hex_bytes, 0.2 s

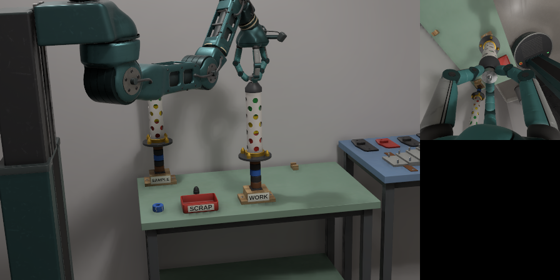R 117 327 1908, 0 100 -1, -76 0 -65, 24, tips 0 -21 152, 18 10 152, -17 10 151. Base. Camera 721, -1 26 96, 100 4 0

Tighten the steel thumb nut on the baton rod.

8047FE8037FF8029DBF1C8008297EB7D17E87E382A7E77E3800800800
